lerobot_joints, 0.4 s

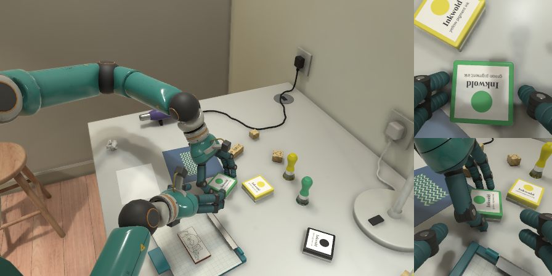R joints 91 21 -64 91 35 -40 113, 532 247 63, 39 78 -49, 92 -37 13, 75, tips 0 -46 146, 12 46 147, -12 46 147. L joints 54 75 -23 107 -112 71 -78, 571 326 19, 41 -14 -90, -45 -89 -6, 73, tips 0 46 145, 12 -43 147, -12 -45 146. Torso joints 351. Camera 611 -305 658, -10 79 -61, 99 12 -1
{"right_j1.pos": 90.7, "right_j2.pos": 21.4, "right_j3.pos": -64.2, "right_j4.pos": 90.8, "right_j5.pos": 35.5, "right_j6.pos": -40.0, "right_j7.pos": 112.6, "right_grip.pos": 60, "right_thumb_x.pos": 0.0, "right_thumb_y.pos": -46.1, "right_thumb_z.pos": 145.7, "right_index_x.pos": 11.5, "right_index_y.pos": 46.5, "right_index_z.pos": 146.9, "right_middle_x.pos": -11.5, "right_middle_y.pos": 46.5, "right_middle_z.pos": 146.9, "left_j1.pos": 54.1, "left_j2.pos": 74.9, "left_j3.pos": -23.1, "left_j4.pos": 107.4, "left_j5.pos": -112.4, "left_j6.pos": 70.7, "left_j7.pos": -78.2, "left_grip.pos": 58, "left_thumb_x.pos": 0.0, "left_thumb_y.pos": 46.0, "left_thumb_z.pos": 145.4, "left_index_x.pos": 11.5, "left_index_y.pos": -42.8, "left_index_z.pos": 146.7, "left_middle_x.pos": -11.5, "left_middle_y.pos": -44.7, "left_middle_z.pos": 146.5, "t1.pos": 351.5}

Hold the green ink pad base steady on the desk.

{"right_j1.pos": 91.0, "right_j2.pos": 15.0, "right_j3.pos": -65.0, "right_j4.pos": 79.0, "right_j5.pos": 35.2, "right_j6.pos": -32.6, "right_j7.pos": 109.1, "right_grip.pos": 47, "right_thumb_x.pos": 0.0, "right_thumb_y.pos": -40.8, "right_thumb_z.pos": 145.3, "right_index_x.pos": 11.5, "right_index_y.pos": 40.6, "right_index_z.pos": 146.4, "right_middle_x.pos": -11.5, "right_middle_y.pos": 40.6, "right_middle_z.pos": 146.4, "left_j1.pos": 68.0, "left_j2.pos": 69.5, "left_j3.pos": -31.1, "left_j4.pos": 96.4, "left_j5.pos": -108.0, "left_j6.pos": 87.8, "left_j7.pos": -81.0, "left_grip.pos": 51, "left_thumb_x.pos": 0.0, "left_thumb_y.pos": 38.6, "left_thumb_z.pos": 145.0, "left_index_x.pos": 11.5, "left_index_y.pos": -35.8, "left_index_z.pos": 146.2, "left_middle_x.pos": -11.5, "left_middle_y.pos": -36.6, "left_middle_z.pos": 146.1, "t1.pos": 351.5}
